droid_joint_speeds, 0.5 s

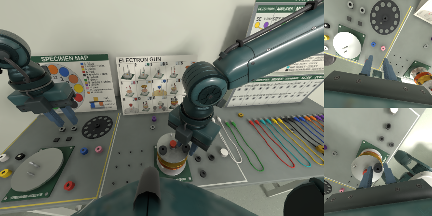R joints 135 28 -119 135 118 -62 137, 277 -94 153, 0 -1 -100, -74 -67 1, 31. L joints 100 65 -83 120 -78 102 -115, 374 270 190, 0 0 -100, 16 -99 0, 29. Torso joints 380. Base. Camera 112 -8 464, 73 -6 -68, -9 -100 0

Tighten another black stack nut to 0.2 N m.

[-0.27, 0.11, 0.27, 0.00, -0.16, -0.25, -1.82, 0.72, 0.00, 0.00, 0.00, 0.00, 0.00, 0.00, 0.00, 0.73, -0.002, 0.000, 0.000, 0.000]
